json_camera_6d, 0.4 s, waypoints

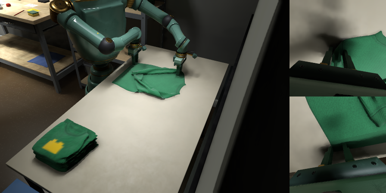R -68 -248 1486, -1 77 63, -46 56 -69, 31. L 228 -161 1385, 0 78 62, -46 55 -70, 32. Base. Camera 763, 1 -77 -63
{"right": {"position": [-0.068, -0.248, 1.486], "rotation": [0.890, 0.294, -0.350, -0.457, 0.561, -0.691], "gripper": 0.031}, "left": {"position": [0.228, -0.161, 1.385], "rotation": [0.889, 0.285, -0.358, -0.458, 0.554, -0.695], "gripper": 0.032}, "base": [0.000, 0.000, 0.000]}

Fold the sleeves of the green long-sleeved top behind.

{"right": {"position": [-0.070, -0.244, 1.486], "rotation": [0.890, 0.294, -0.349, -0.456, 0.564, -0.688], "gripper": 0.017}, "left": {"position": [0.227, -0.157, 1.385], "rotation": [0.889, 0.290, -0.354, -0.458, 0.559, -0.692], "gripper": 0.019}, "base": [0.000, 0.000, 0.000]}
